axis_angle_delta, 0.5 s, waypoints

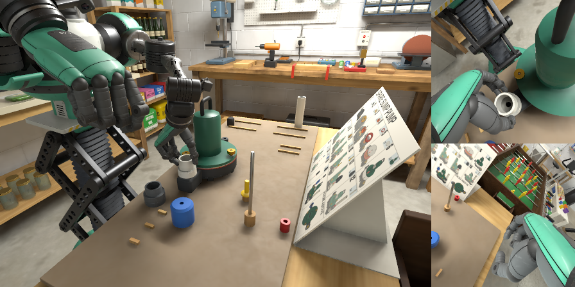R 535 -360 1124, 0 1 -100, 100 7 0, 14, tips 18 26 107, 17 68 108, 7 43 74, -10 41 66, -22 39 60. L 471 -88 926, 26 13 -96, 96 -16 24, 46, tips 15 -16 124, 23 -76 125, 6 -77 125, -10 -40 64, -22 -40 57. Base. Camera 793 -582 1254, -38 82 -43, 91 41 -3

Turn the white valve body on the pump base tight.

right position: 0.0 0.0 0.0; gripper: 1.4; thumb: 0.0 0.0 0.0; index: 0.0 0.0 0.0; middle: 0.0 0.0 -0.1; ring: 0.0 0.0 0.0; little: 0.0 0.0 0.0
left position: 0.1 -0.1 -0.1; rotation: -0.01 -0.01 1.00 65.8; gripper: 4.6; thumb: 0.0 0.0 0.0; index: 0.0 -0.1 0.0; middle: 0.0 0.0 0.0; ring: 0.0 0.0 0.1; little: 0.1 0.1 0.3
base: 0.0 0.0 0.0
